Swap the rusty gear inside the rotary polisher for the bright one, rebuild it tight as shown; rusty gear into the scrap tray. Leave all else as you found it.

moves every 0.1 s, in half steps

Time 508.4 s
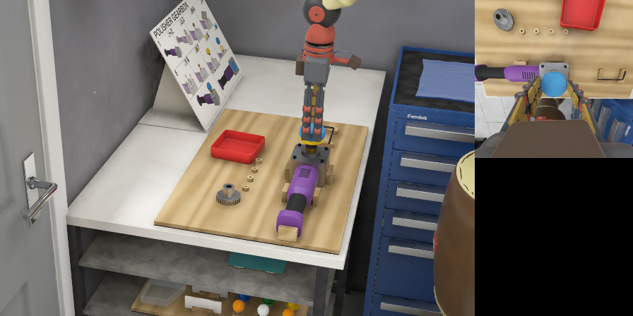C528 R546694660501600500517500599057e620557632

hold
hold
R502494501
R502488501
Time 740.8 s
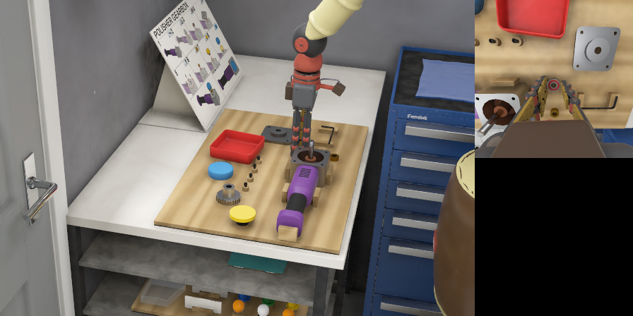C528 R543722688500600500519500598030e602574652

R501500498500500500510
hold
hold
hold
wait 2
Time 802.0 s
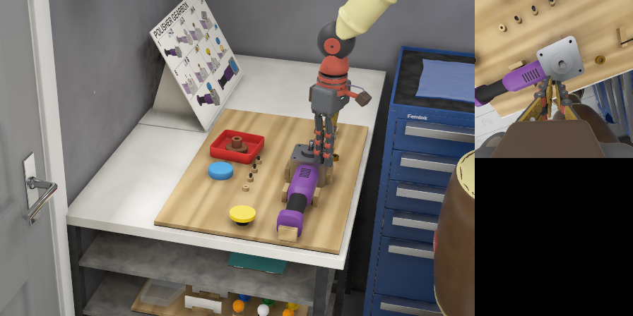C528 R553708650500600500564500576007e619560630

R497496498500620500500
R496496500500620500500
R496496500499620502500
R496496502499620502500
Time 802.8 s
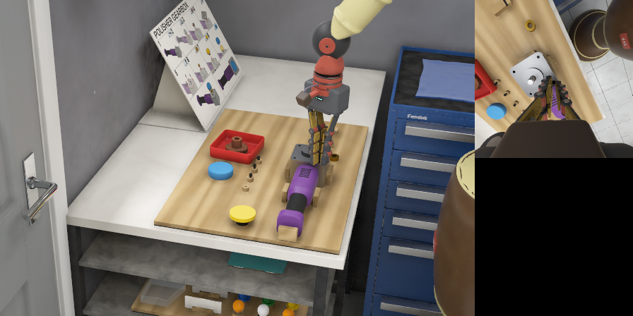C528 R551708649500600500569500428007e617560630

R500496507500594500500
R502496504500550500500
hold
hold
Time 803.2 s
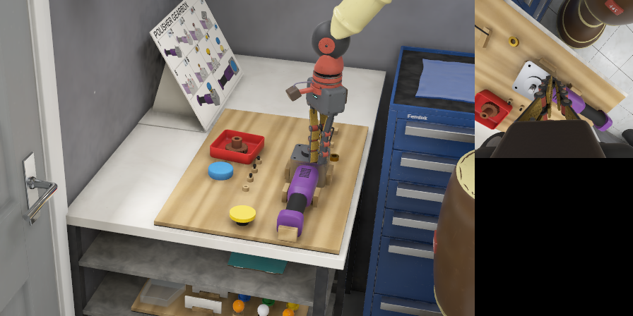C528 R551708650500600500542500409007e617561630

hold
R503496502500500500510
R503496502500500500508
hold
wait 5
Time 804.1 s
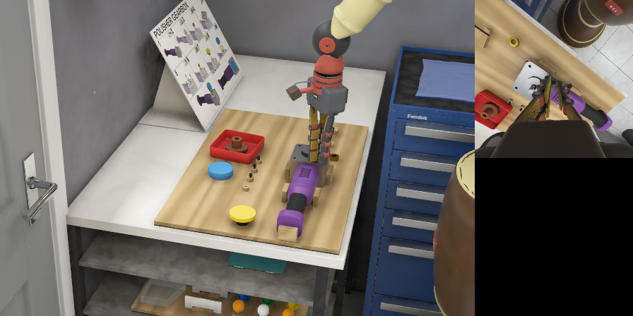C528 R551708650500600500542500409015e618560630

hold
hold
R501498498500474500500
R505496496500430500500
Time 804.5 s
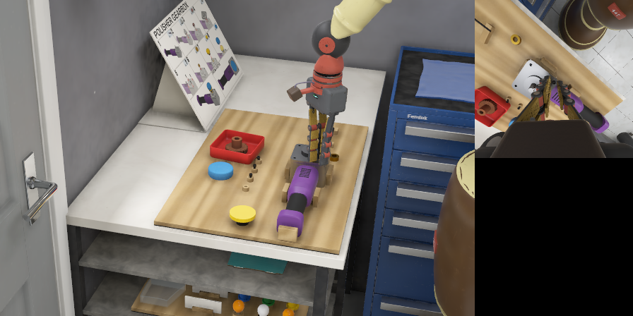C528 R551708650500600500553500415015e617560630

R508496495500396500500
R508498495500382500500
R508498498500380500500
R507498500500380500500
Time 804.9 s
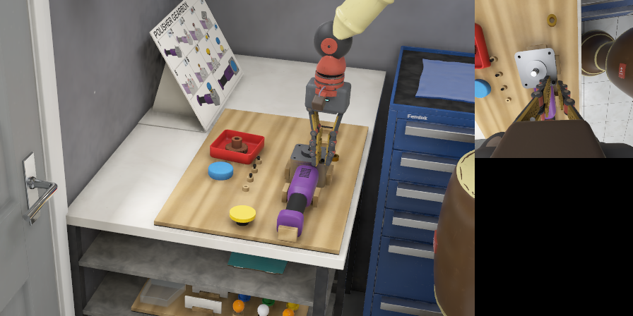C528 R552708649500600500598500480015e618560630

R509498501500380500500
R509498501500380500500
R510496504500380500500
R508496505500380500500
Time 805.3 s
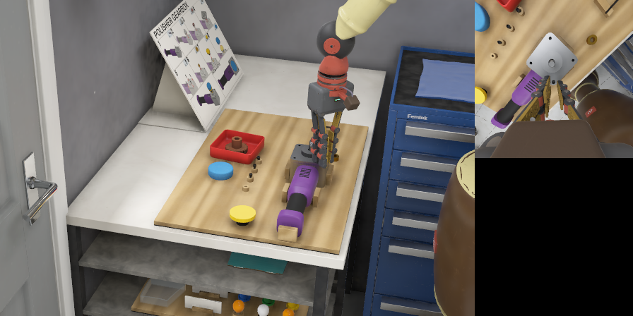C528 R553707649500600500580500560015e619560630

R506498506500380500500
R506498506500380500500
R505498508500380500500
R503498507500380500500
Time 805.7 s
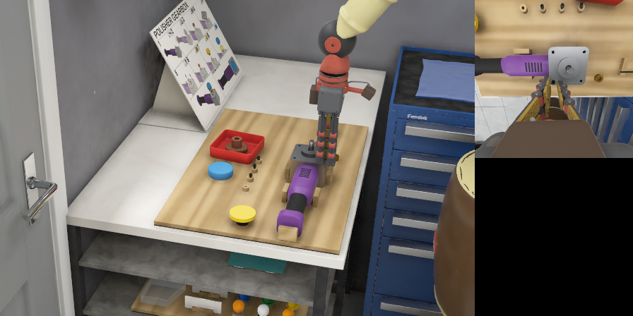C528 R554708651500600500509500600015e620560630

R500496507500380500500
R500496507500380500500
R498498506500406500500
R501498503502450501500
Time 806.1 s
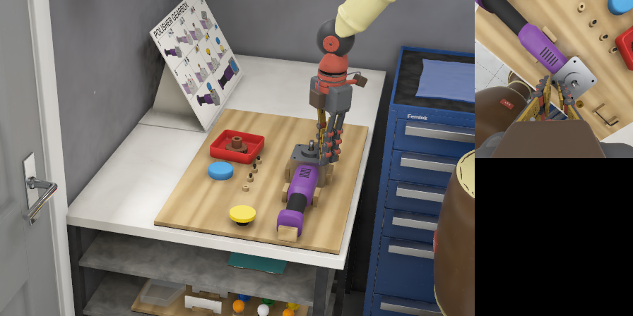C528 R553708652500600500441500581015e619560631

hold
hold
hold
R502498501500500500485
hold
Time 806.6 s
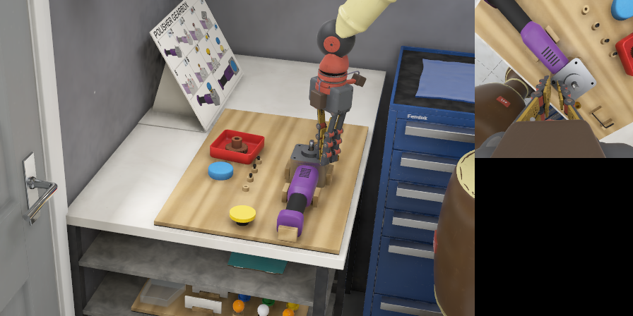C528 R553708652500600500439500579015e619560631

hold
hold
hold
R502496501
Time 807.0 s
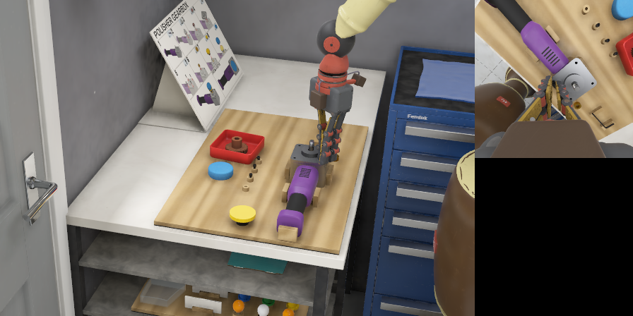C528 R554708652500600500439500579008e619560631

hold
hold
R502496501500508500500
R503496499500548500500
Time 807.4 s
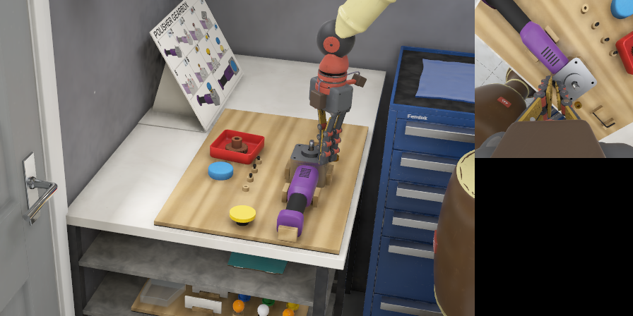C528 R554708652500600500443500582007e619560631

R505496496500590500500
R503496495500614500500
R502496494499620502500
R500496496499620502500
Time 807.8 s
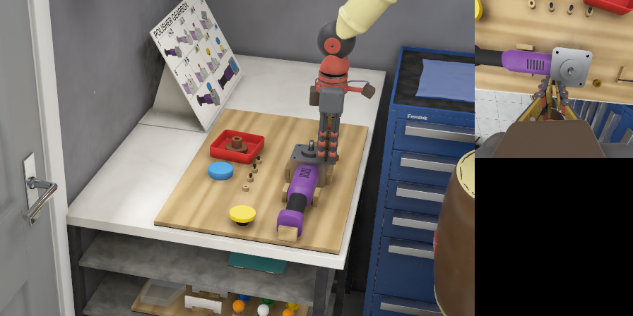C528 R554708650500600500518500598007e619560630

R499496494499620502500
R498496496500620500500
R498496496499620502500
R497496498499620502500
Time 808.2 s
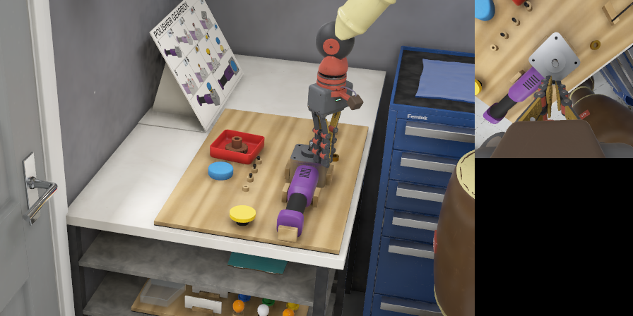C528 R553708649500600500585500553007e619560630

R496496500499620502500
R494496501499620502500
R496496502499620502500
R495496504500620500500
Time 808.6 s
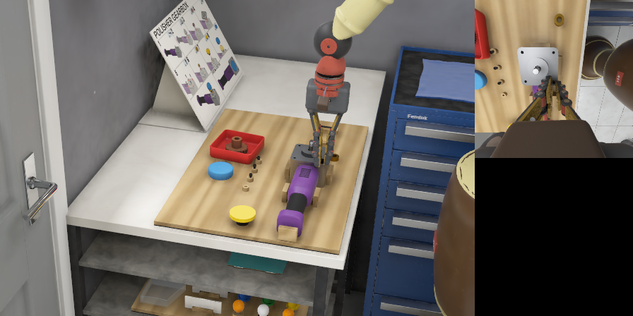C528 R552708649500600500596500472007e618560630

R497496505500618500500
R498496506500620500500
R498496506502612501500
R501496506502574501500
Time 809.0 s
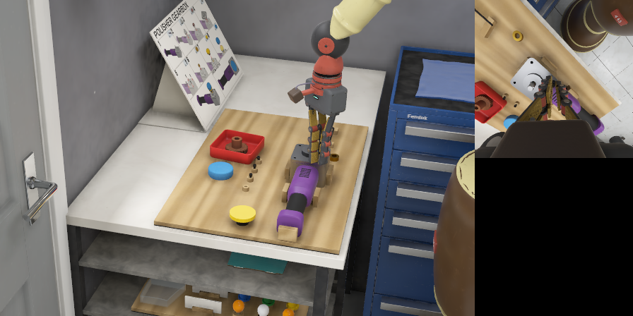C528 R551708650500600500547500412007e617561630

hold
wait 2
R503496502500500500510
R503496502500500500508
hold
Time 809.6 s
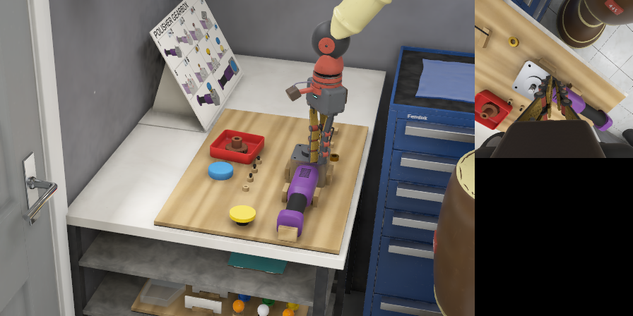C528 R551708650500600500542500409007e617561630

hold
hold
hold
hold
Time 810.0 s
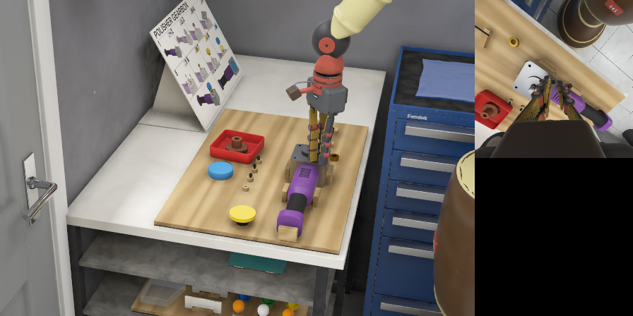C528 R551708650500600500542500409015e618561630

hold
R503496499500474500500
R505496496500430500500
R506498494500394500500
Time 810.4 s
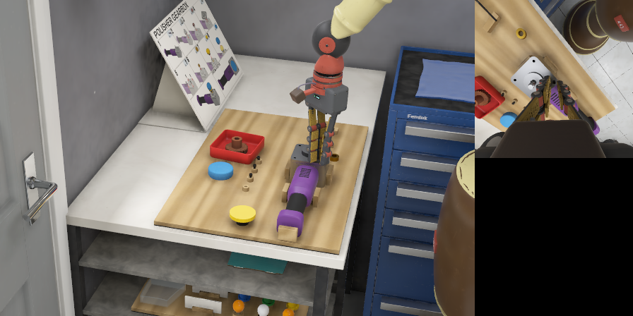C528 R551707650500600500567500426015e618560630

R508498495500382500500
R508498498500380500500
R509496501500380500500
R509498501500380500500
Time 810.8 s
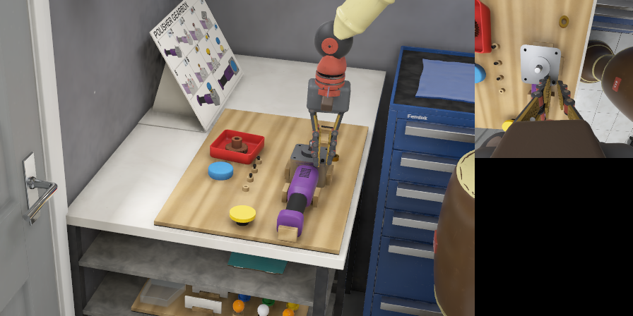C528 R552707649500600500600500501015e619560630

R509498501500380500500
R508498503500380500500
R508496505500380500500
R507496507500382500500
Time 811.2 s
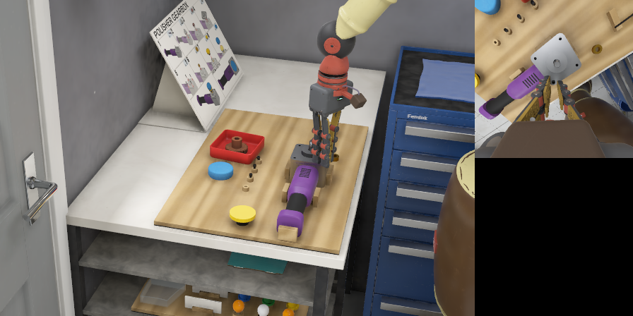C528 R554707650500600500566500575015e619560630

R505498508500382500500
R503498507500380500500
R503498507500380500500
R501496506500380500500
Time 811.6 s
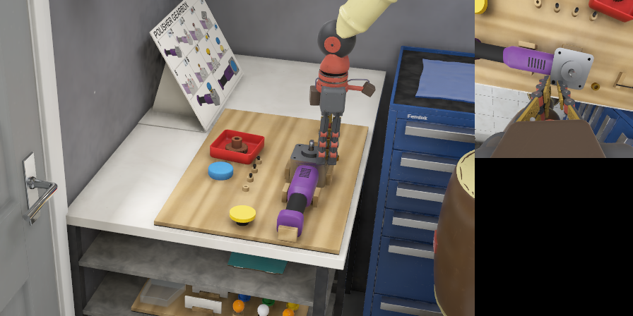C528 R554708651500600500489500599015e620560630

R500496507500380500500
R498498506500404500500
R501498503500450500500
hold
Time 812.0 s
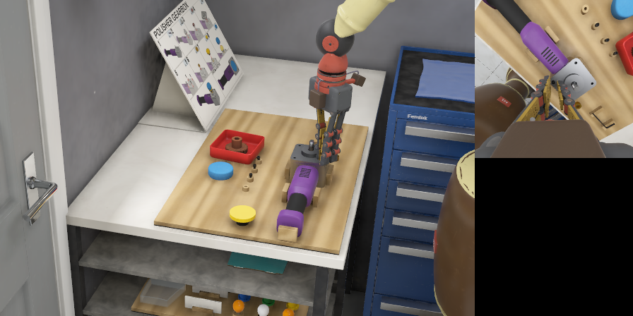C528 R553707652500600500439500579015e619560631

hold
R504498500502500501500
hold
hold
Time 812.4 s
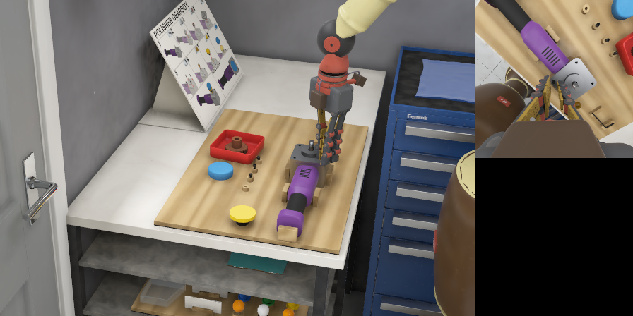C528 R554708652500600500439500579015e619560630

R502496501500500500485
hold
hold
R502498501
hold
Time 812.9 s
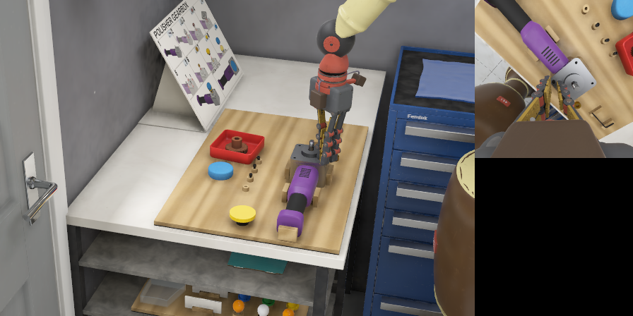C528 R554708652500600500439500579010e619560630

hold
hold
hold
hold
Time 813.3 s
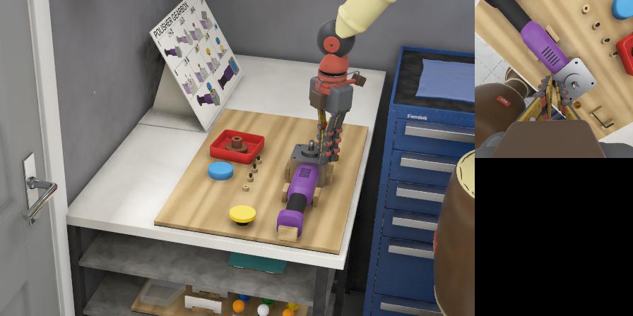C528 R554708652500600500439500579007e619560631

hold
R502496501500508500500
R503496499500548500500
R503496495499590502500
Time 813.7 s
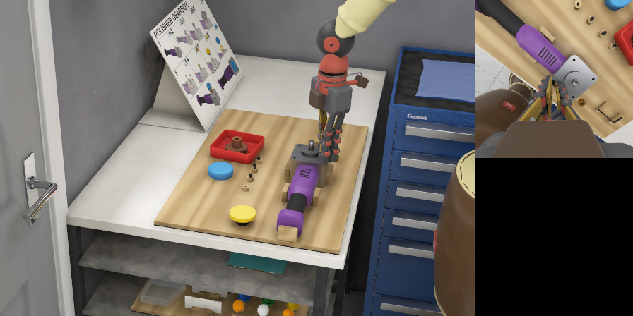C528 R554708651500600500457500590007e619560630

R503496495499614502500
R502496494500620500500
R500496496500620500500
R499496494499620502500
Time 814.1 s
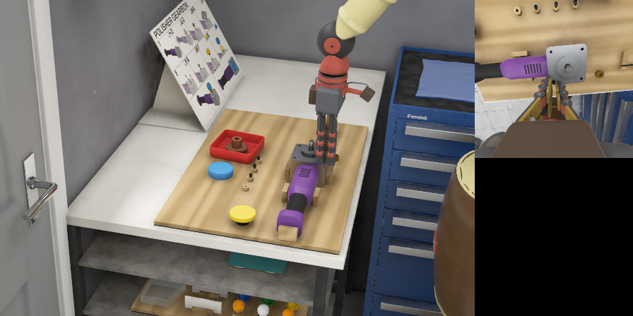C528 R554708650501600501538499593007e619560630

R498496496499620502500
R497496498499620502500
R496496500499620502500
R496496500499620502500
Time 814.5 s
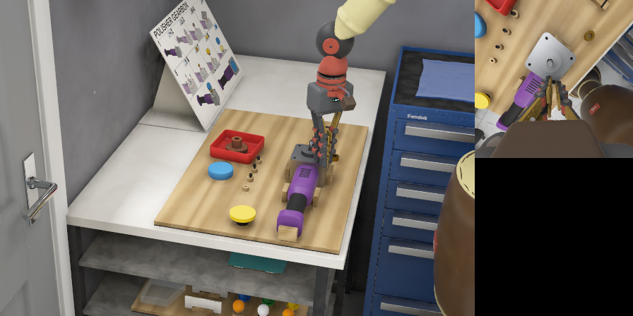C528 R553708649500600500594500534007e619560630

R496496502500620500500
R495496504500620500500
R497496505500620500500
R497496505502620501500
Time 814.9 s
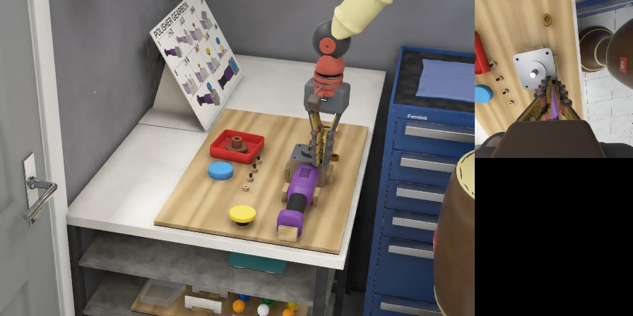C528 R551708649500600499588499452007e618561630

R497496508502620501500
R500496507502612501500
R501496506500572500500
R502496504500530500500
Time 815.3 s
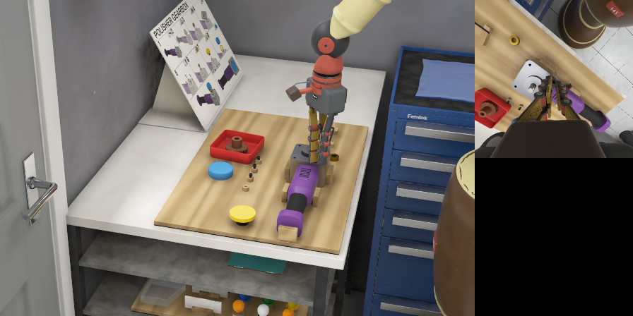C528 R550708650500600500543500410007e617561630

hold
hold
R503496502500498500510
R503496502500500500508
hold
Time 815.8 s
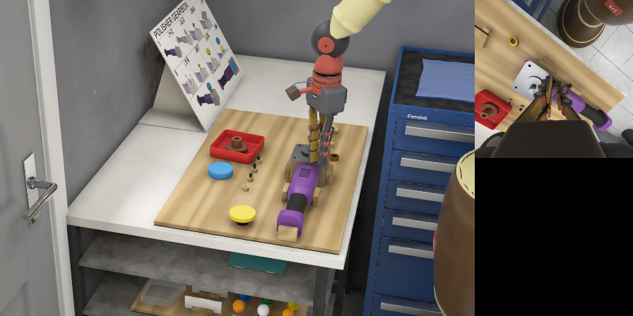C528 R551708650500600500542500409009e617561630

hold
hold
hold
R503498499500492500500
R504498498502452501500
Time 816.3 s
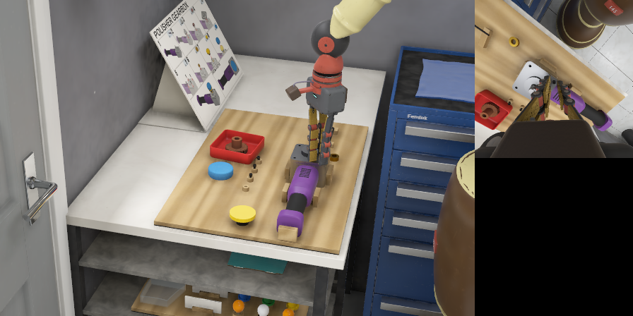C528 R551708650500600500543500410015e617561630

R507498497502410501500
R508498495500386500500
R508498495498380499500
R508496498500380500500
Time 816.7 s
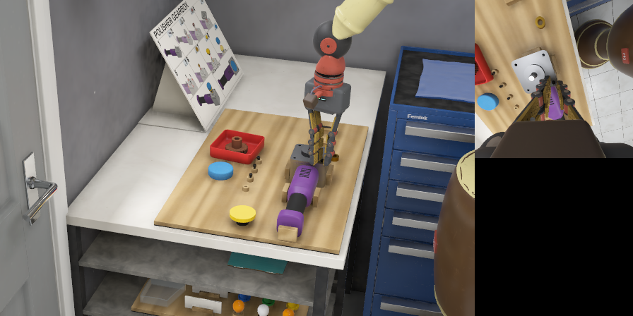C528 R552708649500600500592500460015e618560630

R509498501500380500500
R509498501500380500500
R508498503500380500500
R508496505500380500500
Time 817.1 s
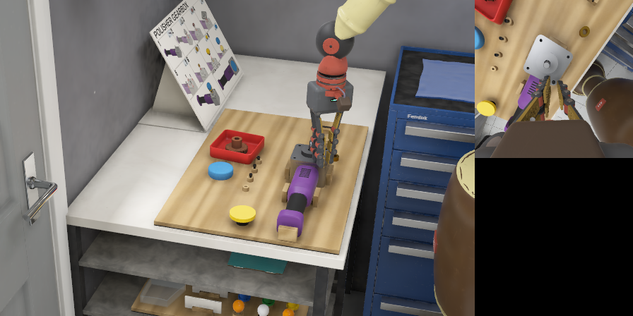C528 R553708649500600500591500542015e619560630

R508496505500380500500
R506498506500380500500
R503498507500380500500
R503496507500380500500
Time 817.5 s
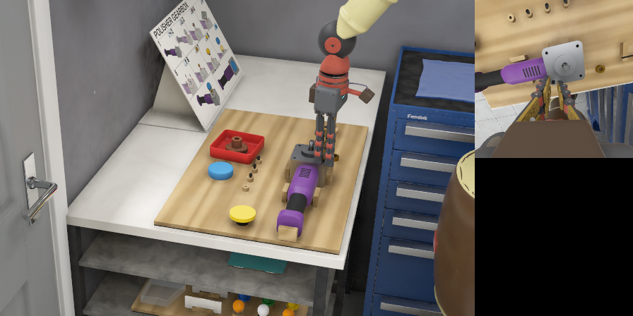C528 R554708650500600500530500596015e620560630

R502498508500380500500
R500498507500380500500
R500498507500388500500
R501498503500428500500
